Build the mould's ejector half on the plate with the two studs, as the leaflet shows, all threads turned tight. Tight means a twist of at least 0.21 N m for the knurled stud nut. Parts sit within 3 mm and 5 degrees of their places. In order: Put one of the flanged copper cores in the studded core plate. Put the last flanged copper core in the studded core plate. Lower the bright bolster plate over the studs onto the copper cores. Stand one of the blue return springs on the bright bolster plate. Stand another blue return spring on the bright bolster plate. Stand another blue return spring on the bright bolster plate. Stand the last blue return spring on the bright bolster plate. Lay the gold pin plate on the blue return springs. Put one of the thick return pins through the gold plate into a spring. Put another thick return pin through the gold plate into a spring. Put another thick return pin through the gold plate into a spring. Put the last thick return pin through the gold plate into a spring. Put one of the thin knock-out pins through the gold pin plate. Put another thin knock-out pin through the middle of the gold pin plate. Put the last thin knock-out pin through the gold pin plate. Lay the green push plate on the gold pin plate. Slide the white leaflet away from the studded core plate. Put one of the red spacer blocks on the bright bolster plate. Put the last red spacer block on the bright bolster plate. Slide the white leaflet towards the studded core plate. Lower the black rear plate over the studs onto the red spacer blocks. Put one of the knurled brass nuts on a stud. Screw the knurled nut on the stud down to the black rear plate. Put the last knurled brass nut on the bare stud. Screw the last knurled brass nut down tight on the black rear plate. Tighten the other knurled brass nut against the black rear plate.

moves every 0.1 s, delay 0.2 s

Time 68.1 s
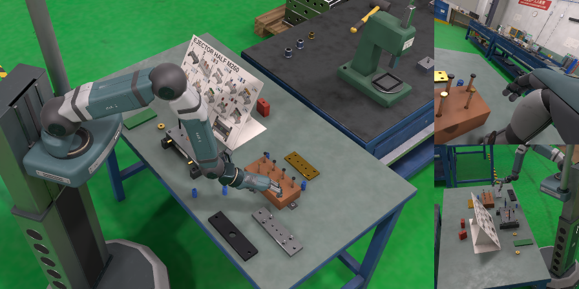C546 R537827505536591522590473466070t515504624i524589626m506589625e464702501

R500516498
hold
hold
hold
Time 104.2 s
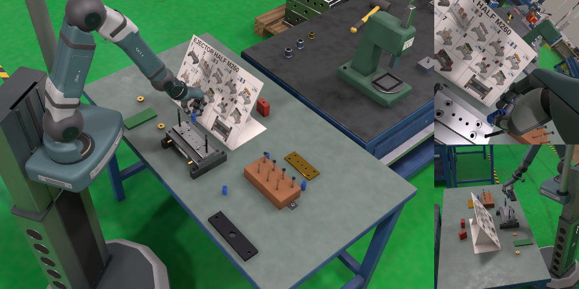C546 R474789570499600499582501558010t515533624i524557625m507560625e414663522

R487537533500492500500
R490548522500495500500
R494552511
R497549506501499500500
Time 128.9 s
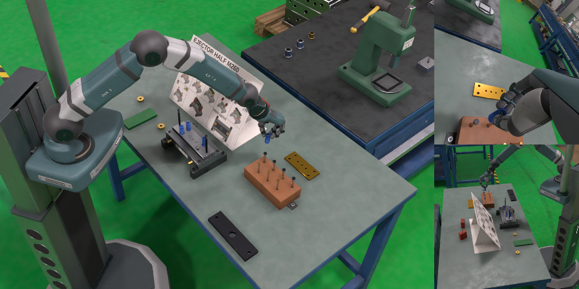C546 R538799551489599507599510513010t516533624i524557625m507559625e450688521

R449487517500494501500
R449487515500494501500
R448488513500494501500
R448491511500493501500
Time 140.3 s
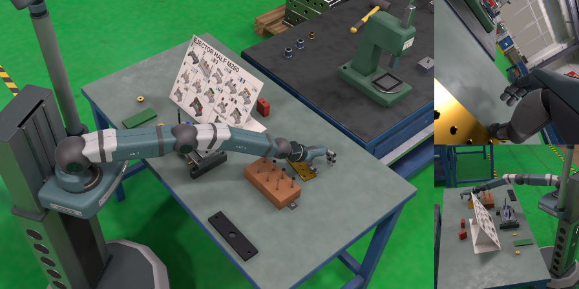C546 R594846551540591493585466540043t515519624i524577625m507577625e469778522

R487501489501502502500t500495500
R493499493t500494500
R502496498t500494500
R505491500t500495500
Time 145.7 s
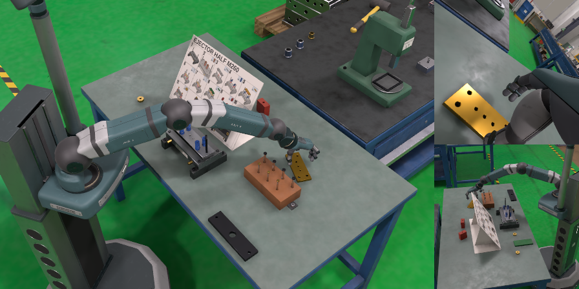C546 R573838555504600499596497527070t515504624i524589625m507589625e465752523

hold
hold
R500500500
R500501500
R499506500501501500500
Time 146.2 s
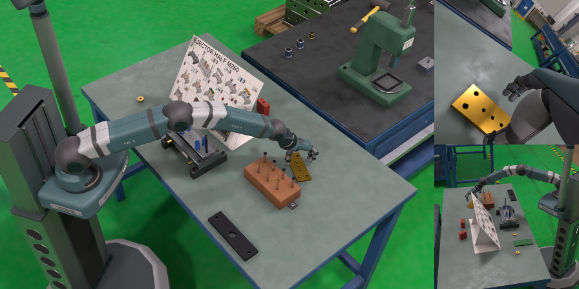C546 R572841556502600500597498525070t515504624i524589625m507589625e466755524

R499512500501502501500
R499517500
R500518499
R500512499
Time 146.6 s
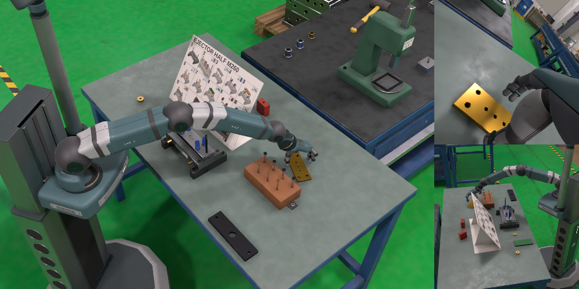C546 R572844556501600501597498524070t515504624i524589625m507589625e466756524

R500504500
hold
Rt500506500i500494500m500494500
Rt500512500i500488500m500488500
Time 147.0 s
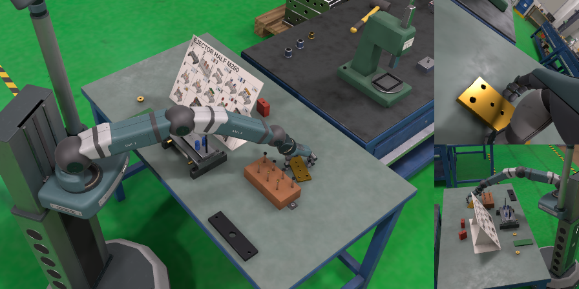C546 R572849556501600501597499524070t515504624i524589625m507589625e467760525

Rt500512500i500488500m500488500
Rt500511500i500488500m500488500
Rt501500500i499500500m499500500
Rt501512499i499496500m499496499
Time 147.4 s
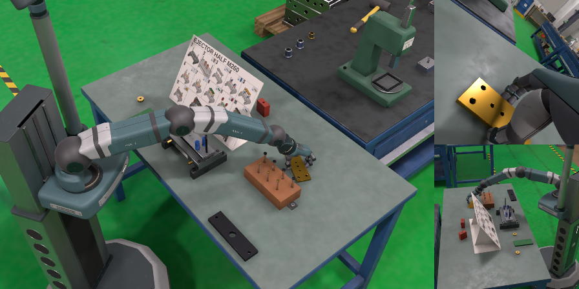C546 R572849556501600501597499524053t515512625i524579626m507579626e467760525

Rt502525496i499491498m499491497
Rt502533493i499485497m500486496
Rm500486496
Rt502533492i499483497m500483495
R500501499500500499500
Rm499484496
hold
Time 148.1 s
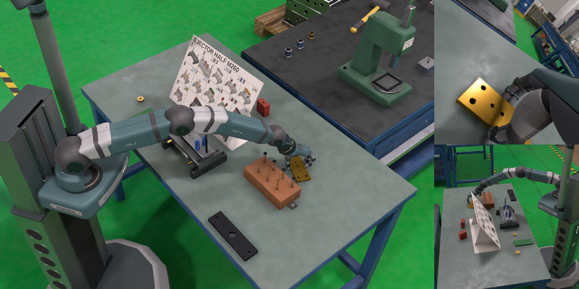C546 R572849556501600501597499524050t515513624i524578625m507578625e467760525

R501499500
R501493500
R500484500
R499469500
R498457501
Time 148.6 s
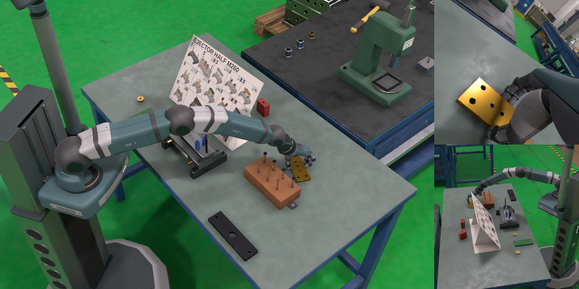C546 R572848556501600501597499524050t515514624i524578625m506579625e466759525

R495448503
R492447505500499500500
R487448507500498500500
R482451509500498500500
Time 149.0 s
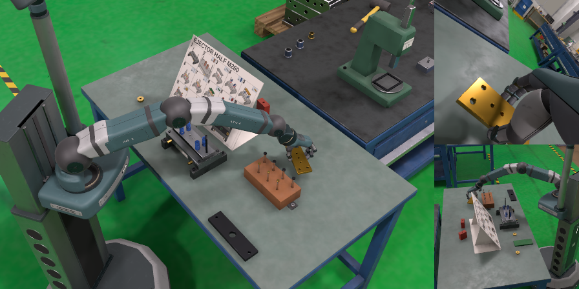C546 R571834557501600502597498524050t515514624i524578625m506579625e464749524

R478453511500497500500
R474456513500497500500
R469460514500496501500
R465464515500496501500
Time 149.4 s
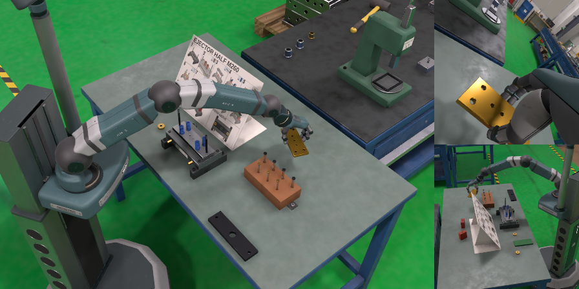C546 R564814560502600502596498527050t515514624i524578625m506579625e456733524

R461469516500495500500
R459473516500495500500
R457476516500495501500
R455479515500495501500
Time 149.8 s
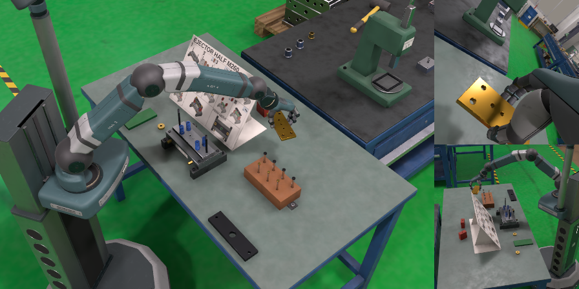C546 R551800566502600502595498532050t515514624i524578625m506579625e445718524

R453483514500494501500
R452485513500494501500
R451487511500494501500
R450488510500494500500
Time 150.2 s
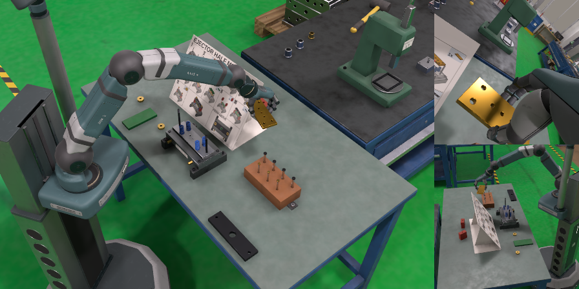C546 R532792572502600502592498539050t515514624i524578625m506579625e431707524

R450489508500494500500
R450489507499494501500
R450491505499494501500
R449493503500494501500
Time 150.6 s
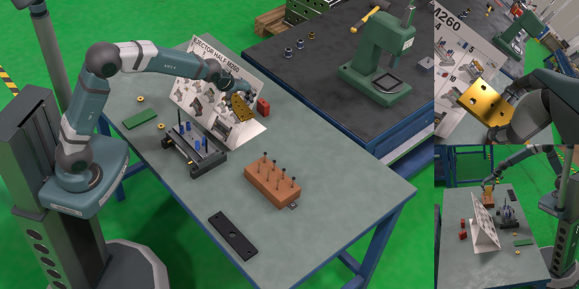C546 R512788576502600502588497547050t515514624i524578625m506579625e417698520

R448499501500494501500
R450505500500494501500
R455516499499494501500
R461526498500495501500
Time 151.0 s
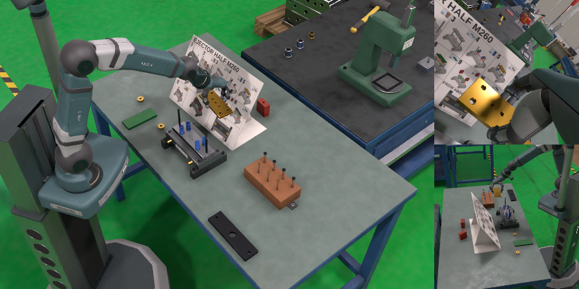C546 R491786577502600501584498554050t515514624i524578625m506579625e403693515

R469537498500496501500
R478542498
R487544499500498500500
R493541499
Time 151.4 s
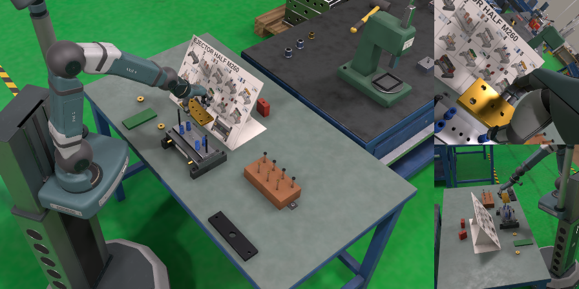C546 R475796575501600501580498560050t515514624i524578625m506579625e397692512

R497531500
R499521500
R500510500
hold
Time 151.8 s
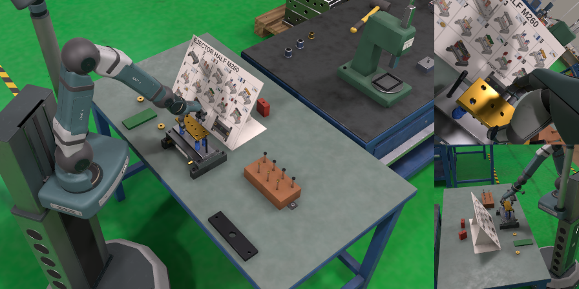C546 R472813575501600501579498561050t515514624i524578625m506579625e405694519

hold
hold
hold
R501500500500500501500
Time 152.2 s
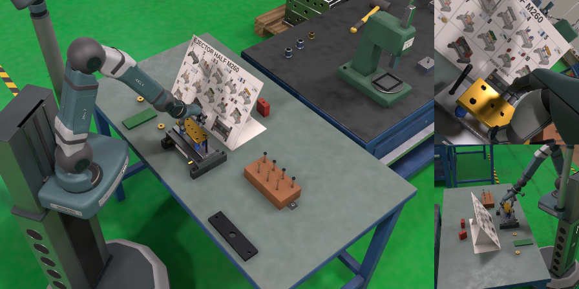C546 R472816575501600501579498561050t515514624i524578625m506579625e407695521

R501502500500501501500
R501504500
R500505500t502525495i498487498m500487497
Rt501509499i499496499m500496499
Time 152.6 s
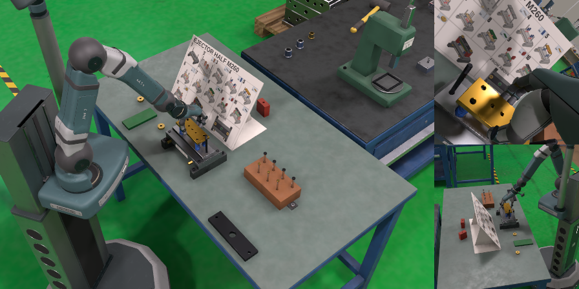C546 R472818575500600501580499561050t515514624i524578625m506579625e408695521

Rt500499500i500501500m500501500
Rt500497500i501503500m500503500
Rt500496500i501505500m500505500
Rt500493500i500509500m500509500
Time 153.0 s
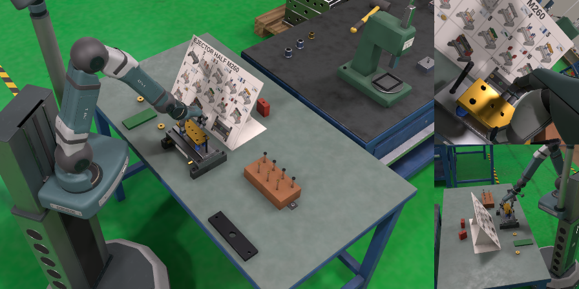C546 R472819575500600501580499561054t515511624i524580625m507580626e409696522

Rt500495500i500505500m500505500
Rt500498500
Rt500501500m500499500
hold
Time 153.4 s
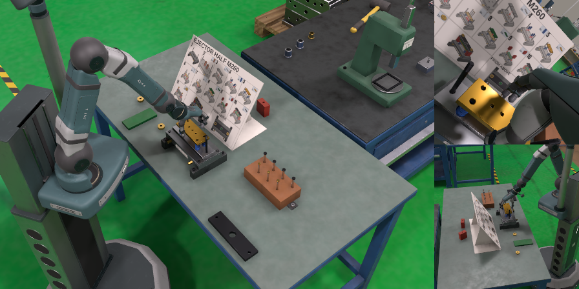C546 R472819575500600501580499561066t515506624i524587625m507587626e409696522

hold
R500490500
R501480500
R505474499500501500500t500501500
R512476499500502500500t500506500i499494500m500494500
R523485498499503500500t500512500i499488500m500488500
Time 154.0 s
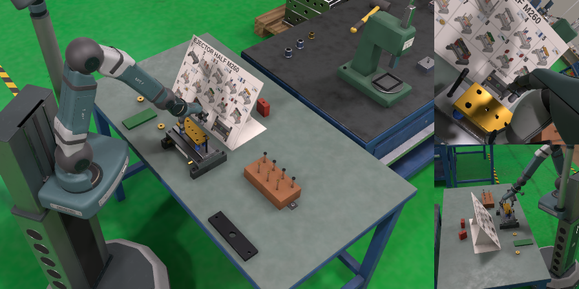C546 R472813575500600501580499560065t515507624i524587625m507586626e407695520

R533495497499505501500t500511500i500488500m500488500
R542501494500507501500t500510500i500488500m500487500
R549503491500508500500t500510500i500488500m500487500
R552504487500508499500t500510500i500490500m500494500
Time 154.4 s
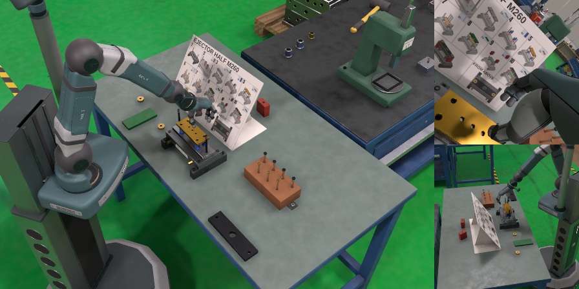C546 R483808575500600500583500556042t515518625i524575625m507574626e407695519

R553504485500508499500t500509500i500495500m500495500
R552504482500508499500t500504500i500497500
R551504480500508499500t500501499m500497499
R550504478500507500500t501506498i500495499m500496498
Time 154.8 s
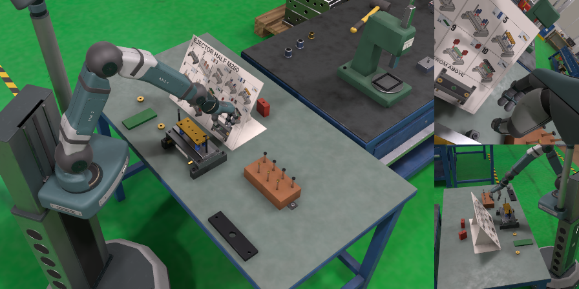C546 R504810570500600500589500546021t515529625i524564625m507565626e419699522

R549504476500507500500t500502500i500499500m500499500
R546503474500507499500i500501500
R543504474500507499500
R536506477500506499500i500501500m500501500
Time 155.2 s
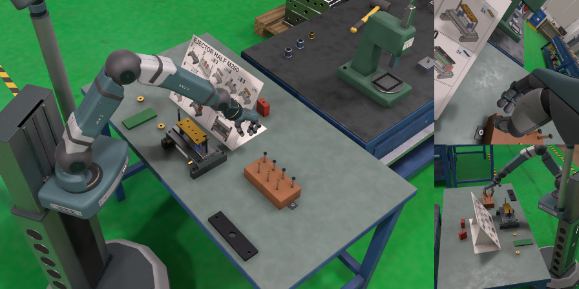C546 R524812562499600500593501536015t515532624i524561625m507562625e431706522

R528510482500504500500
R517514488
R508517493500501499500
R503512496
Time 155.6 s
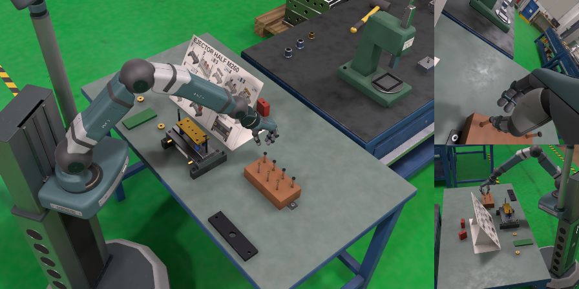C546 R538815554499600500596501529017t515531624i524563625m507563625e440713520

R501505498
R500500499500500500500
hold
R500500500
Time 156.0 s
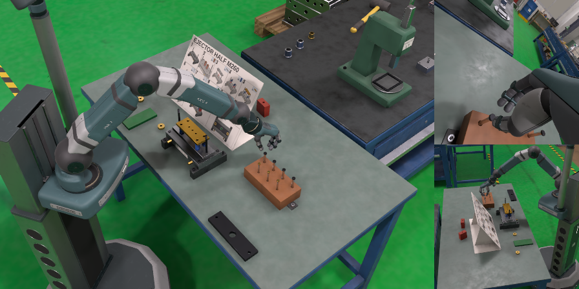C546 R539819552500600500596500528017t515531624i524563625m507563625e443715520

R500501500
R500507500
R500513500
R500518500
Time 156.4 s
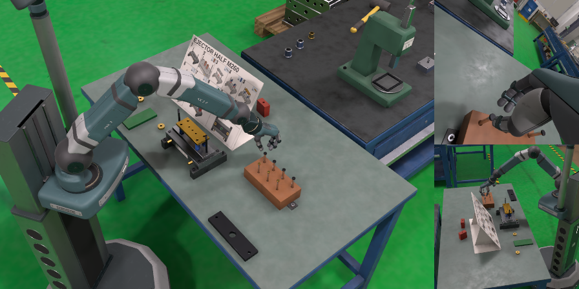C546 R539819552500600500596500528017t515531624i524563625m507563625e443715520

R499517500
R499511500
R500504500
hold
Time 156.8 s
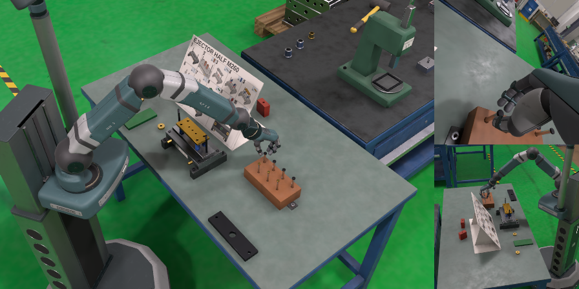C546 R539826552500600500596500528017t515531624i524563625m507563625e446718521

Rt500505500i500495500m500495500
hold
Rt500505500i500495500m500495500
Rt500505500i500495500m500495500
Rt500500499i500495500m500499500
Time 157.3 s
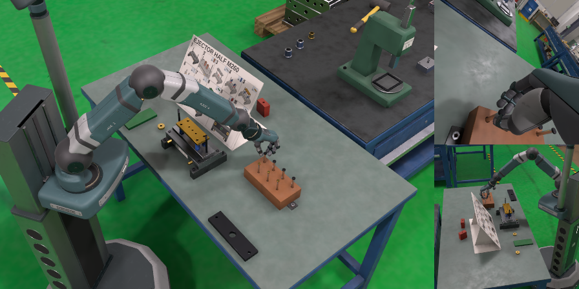C546 R539826553500600500596500528010t515534625i524559625m507559625e446719521

Rt500502499i500497499m500498499
Rt500506498i499499499m499497498
hold
R500498500
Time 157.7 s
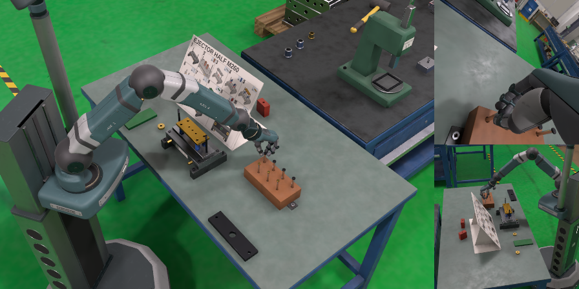C546 R539826553500600500596500528007t515535625i524555626m507557626e446719521

R500491500
R500480500
R500467500
R499459501
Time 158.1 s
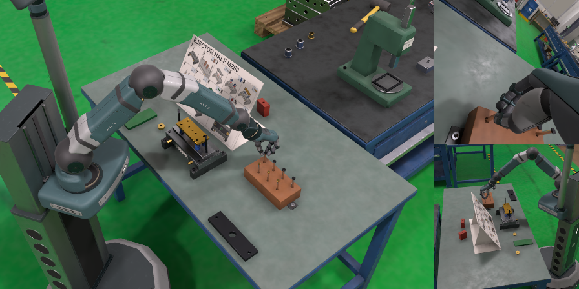C546 R539825553500600500596500528006t515536624i524557625m506557625e446718521

R495459505500499500500
R488465510500498500500
R480474517500496500500
R472481524500494500500
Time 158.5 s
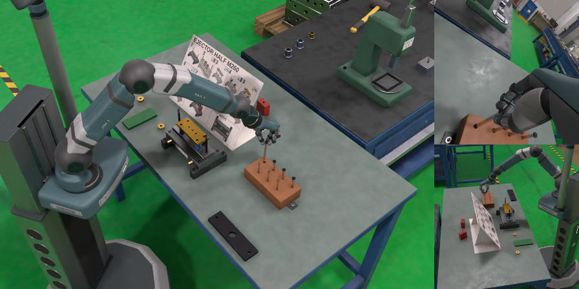C546 R538810553500600500596500529006t515536624i524557625m506557625e440712520

R464485529500493500500
R458485532500492500500
R454485532500491500500
R452484532500491500500
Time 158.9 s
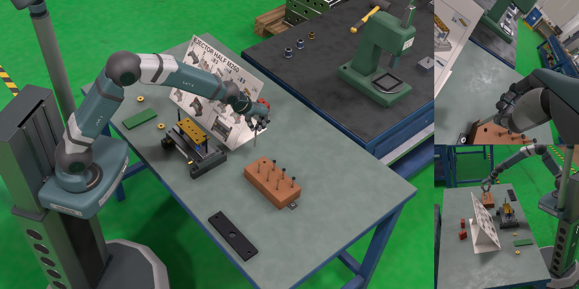C546 R528801562501600500593500536006t515536624i524557625m506557625e430705521

R450484530500491501500
R449484527500491501500
R448483525500490500500
R447483523500490500500
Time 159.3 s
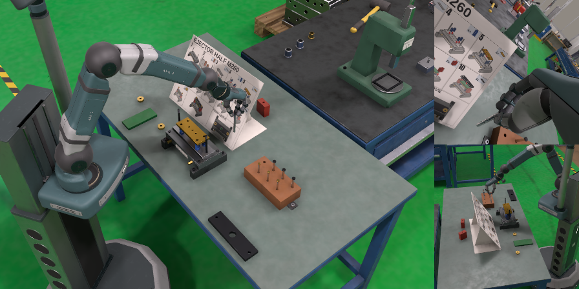C546 R508795574501600500588499548006t515536624i524557625m506557625e417698521

R446483521500490501500
R447483518500491501500
R451485515500491501500
R456489511500492500500
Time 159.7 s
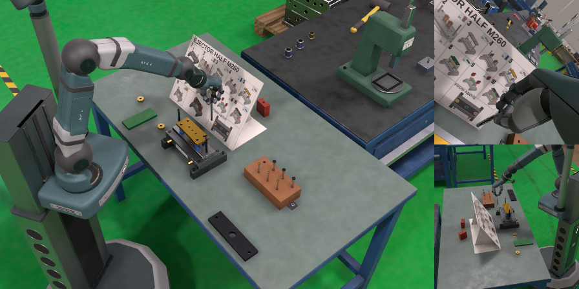C546 R487788583501600500580499560006t515536624i524557625m506557625e403693517

R467502508500494500500
R477515505500496501500t499504499i500497499m500498499
R488523504500498501500
R495523502
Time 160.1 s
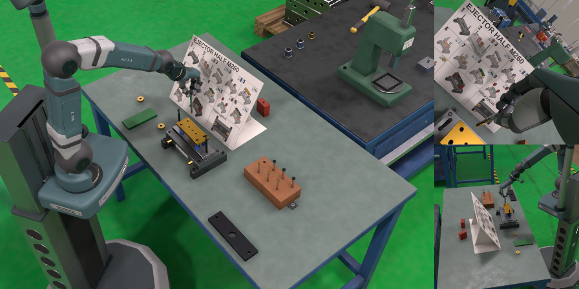C546 R470784587502600501573498568006t515536624i524557625m506557625e393691511

R499514501
hold
hold
hold
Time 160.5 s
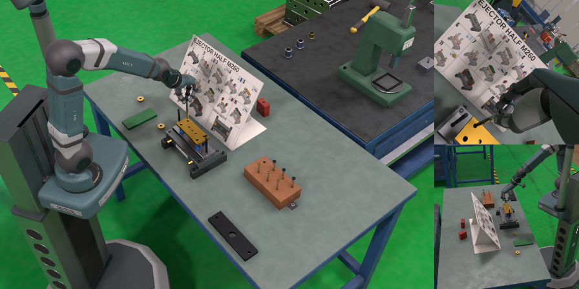C546 R467793588501600501572499570005t514536624i524556625m506557625e396692513

hold
R500503500
R500506500
R500508500
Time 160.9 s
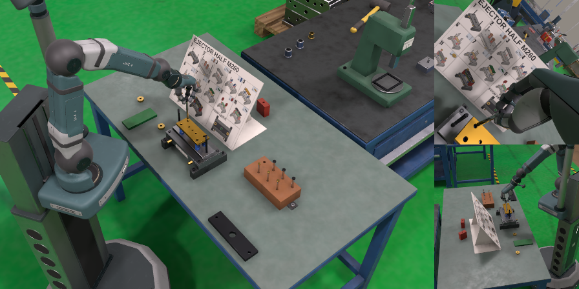C546 R467793588501600501572499570005t514536624i524555625m506557625e396692513

R500507500
R500504499
hold
hold
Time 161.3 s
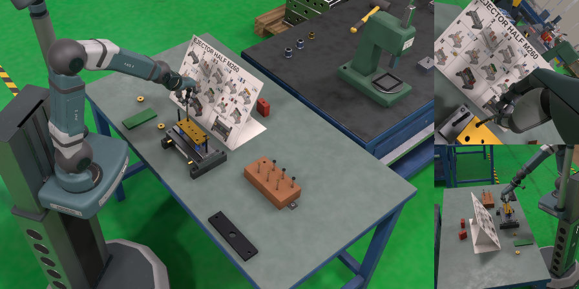C546 R467795588501600501572499570005t514536624i524555625m506557625e397692515

R500500500
R500501500
R500505500
R499510500500500499500
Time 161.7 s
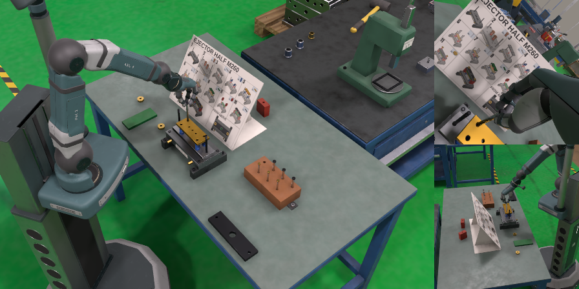C546 R467796588501600501572499570005t514536624i524555625m506557625e397692515

R499513500501499499500
R499515499501499498500
R499518499t501505499
R499521500
